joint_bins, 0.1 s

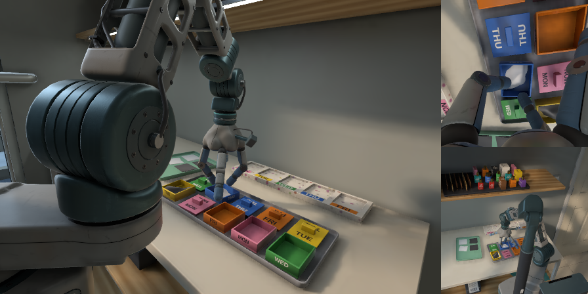R joints 39 -62 23 111 0 46 -108, 527 36 833, 0 0 -100, -64 76 0, 24, tips 0 -21 157, 125 0 137, 0 21 156, -125 0 137. Torso joints 527. Base. Camera 94 -367 1102, 69 66 -28, 70 -71 5

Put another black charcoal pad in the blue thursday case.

118 134 132 115 126 137 136 42 128 127 129 128 128 128 128 129 129 128 128 128 128 128 128 128
